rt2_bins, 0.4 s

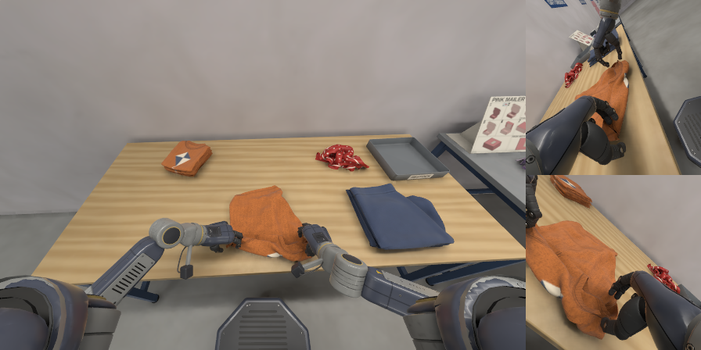R 337 -150 879, 14 3 -99, 98 17 14, 42, tips 15 18 124, 24 75 125, 6 75 125, -10 40 66, -21 39 59. L 327 121 869, 3 -8 -100, -34 94 -8, 42, tips 15 -19 124, 24 -75 126, 6 -75 125, -10 -40 66, -22 -39 59. Base. Head 0 49. Camera 110 0 1504, 66 0 -75, 0 -100 0

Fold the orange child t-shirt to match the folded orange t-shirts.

0 140 113 164 126 137 142 145 128 128 128 128 128 128 128 128 128 128 128 128 128 128 128 141 140 164 133 131 156 144 128 128 128 128 128 128 128 128 128 128 128 128 128 128 128 128 128 128 128 128
